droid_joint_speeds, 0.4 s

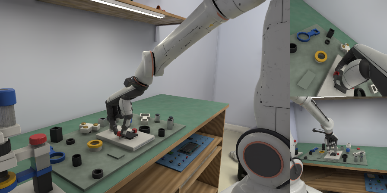R joints -6 -4 126 16 28 -39, 551 113 65, -3 2 -100, 94 35 -2, 2, tips 20 50 176, 24 83 178, 9 64 89, -15 61 79, -31 59 72. Torso joints 328. Base. Camera -117 462 359, 80 -56 -21, -57 -82 1

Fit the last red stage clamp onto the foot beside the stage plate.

[0.00, 0.05, 0.04, 0.10, -0.09, -0.05, 1.00, 0.000, 0.000, 0.000, 0.000, 0.000, 0.000, 0.000, 0.000, 0.000, 0.000, 0.000, 0.000, 0.000, 0.000, 0.000, 0.000, 0.000, 0.000, 0.000]
